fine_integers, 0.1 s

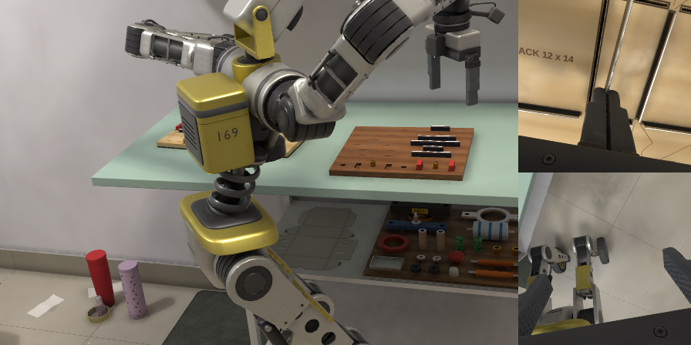R 330 -280 327, 0 0 -100, 0 -100 0, 110. L 160 565 68, 0 0 -100, 64 -77 0, 1. Base. Camera -445 -1434 811, 28 87 -41, 93 -35 -12
32988,-27959,32652,-31407,-3,8,11000,16016,56452,6803,29487,10757,14,94,0,0,0

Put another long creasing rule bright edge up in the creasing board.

32992,-27963,32664,-31409,-3,0,11000,15067,57314,6255,29302,11444,60,0,1,0,0
